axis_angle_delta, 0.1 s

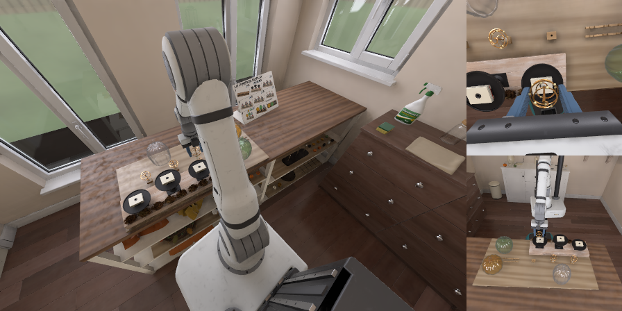R 508 -97 211, 1 0 -100, -15 -99 0, 51. Base. Head -40 49. Camera -17 100 791, 50 -42 -76, -64 -77 0

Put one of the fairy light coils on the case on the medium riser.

position: -2.1 1.0 0.2; rotation: 0.38 0.93 -0.02 0.4; gripper: 3.9
base: 0.0 0.0 0.0
